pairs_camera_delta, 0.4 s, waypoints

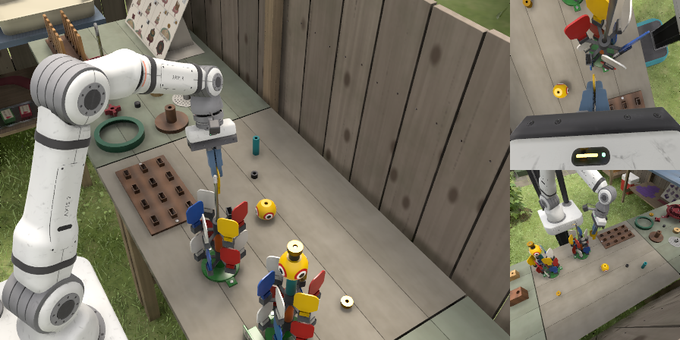R -93 4 1229, 10 91 41, -94 22 -25, 2. Base. Camera 1939, 1 -73 -68

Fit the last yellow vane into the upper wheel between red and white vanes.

position x=+30 y=+25 z=-44 rotation rx=-0.7 ry=+2.8 rz=+2.4 grip=-2
